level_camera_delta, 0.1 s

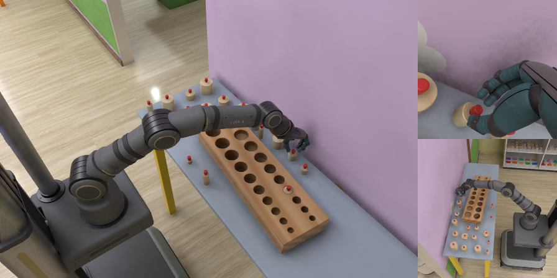R 245 888 764, 0 100 0, 98 0 19, 22, tips 13 23 105, 20 58 105, 5 57 105. Base. Camera 939, -3 74 68, 100 4 0

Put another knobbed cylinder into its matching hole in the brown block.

R500507499500500500492t500504500i500496500m500495500 B500500500
